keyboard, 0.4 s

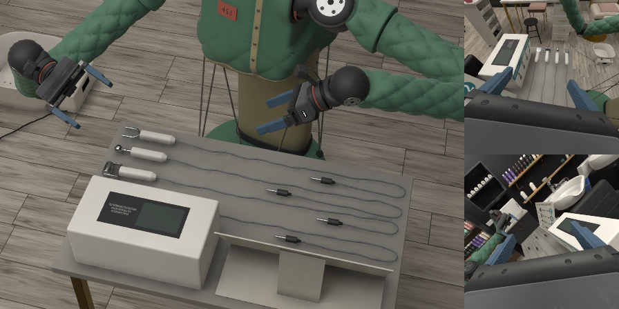R -330 1266 1241, 79 12 -61, -59 42 -69, 110. L 73 1299 1231, -85 52 7, 23 25 94, 110. Camera 1595, 0 76 65, 100 1 0

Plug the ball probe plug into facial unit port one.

L> d12 f33 w3 i3 q1 l2
